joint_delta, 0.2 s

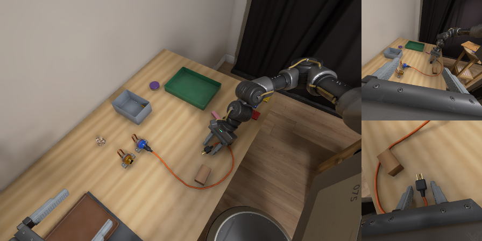R joints 54 51 -72 117 -51 -15 -111, 462 -169 20, 21 58 -79, 94 -35 0, 45. L joints 70 59 -41 99 -62 39 -119, 539 253 362, 14 -93 -33, -99 -12 -8, 110. Torso joints 763. Base. Camera 325 172 788, 35 -42 -84, -81 -59 -5

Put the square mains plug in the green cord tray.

R500500500500500500500463 B500500500
